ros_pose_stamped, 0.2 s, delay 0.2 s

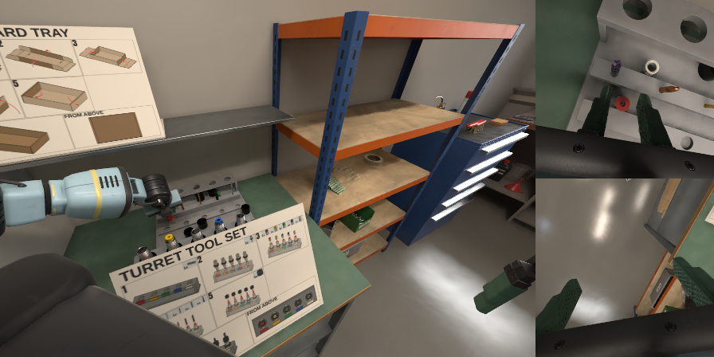R 319 -280 303, 0 1 -100, 17 99 1, 110. L 471 569 73, 30 40 -87, 80 -59 1, 31. Base. Camera 115 30 604, 76 28 -58, 34 -94 0
right_pose: {position: {x: 0.3192, y: -0.2796, z: 0.3030}, orientation: {x: -0.085, y: -0.996, z: -0.005, w: 0.002}}
right_gripper: {position: 0.1100}
left_pose: {position: {x: 0.4707, y: 0.5687, z: 0.0729}, orientation: {x: -0.863, y: -0.436, z: -0.230, w: 0.113}}
left_gripper: {position: 0.0308}
base: {forward: 0.0000, left: 0.0000, turn_left: 0.000}

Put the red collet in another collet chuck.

right_pose: {position: {x: 0.3193, y: -0.2795, z: 0.3029}, orientation: {x: -0.085, y: -0.996, z: -0.005, w: 0.002}}
left_pose: {position: {x: 0.4702, y: 0.5667, z: 0.0514}, orientation: {x: -0.889, y: -0.379, z: -0.237, w: 0.098}}
base: {forward: 0.0001, left: -0.0002, turn_left: 0.000}
